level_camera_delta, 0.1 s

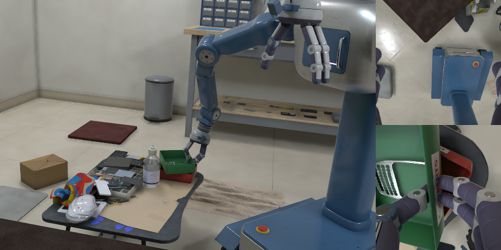R 63 695 1697, -29 95 -8, 93 30 22, 1, tips 0 -11 145, 12 7 146, -12 7 146. L 216 121 808, 0 100 0, -54 0 84, 126, tips 0 75 145, 12 -74 147, -12 -74 147. Camera 1025, 2 30 95, 100 -7 0

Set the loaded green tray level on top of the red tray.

R500501500500500500507t500496500i500505500m500505500 L500500500500500500500
